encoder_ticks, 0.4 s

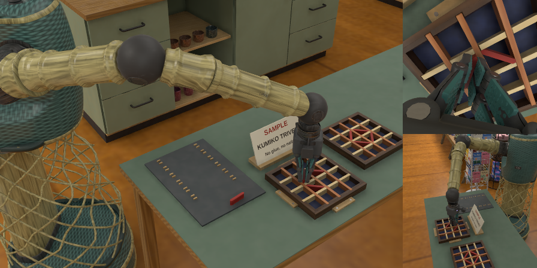R joints 113 24 33 65 -46 -62 -65, 952 -311 40, 1 0 -100, 99 -11 1, 7. Torso joints 621. Base. Camera 747 -1398 982, -7 80 -59, 100 7 -3
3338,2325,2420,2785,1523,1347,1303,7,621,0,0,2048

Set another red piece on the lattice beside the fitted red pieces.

3339,2326,2419,2787,1522,1351,1303,20,621,0,0,2048
